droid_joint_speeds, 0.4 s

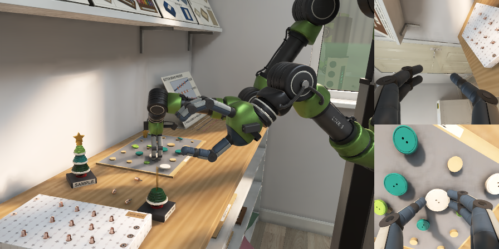R joints -5 23 72 -40 -90 -99, 621 -246 825, -1 0 -100, -21 98 0, 40, tips 0 -28 145, 12 28 146, -12 29 147. L joints 15 -16 144 0 -85 0, 507 337 1093, 96 26 -13, -13 -3 -99, 53, tips 0 35 145, 12 -35 146, -12 -35 146. Torso joints 641. Base. Camera 512 907 1265, -1 -96 -26, -100 0 4

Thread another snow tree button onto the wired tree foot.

[-0.04, -0.02, 0.15, -0.01, -0.10, -0.07, 0.80, 0.000, 0.000, 0.000, 0.000, 0.000, 0.000, 0.000, 0.000, 0.000, 0.00, 0.00, 0.00, 0.00, 0.00, 0.00, 0.58, 0.000, 0.000, 0.000, 0.000, 0.000, 0.000, 0.000, 0.000, 0.000, 0.000, 0.000, 0.000, 0.000]
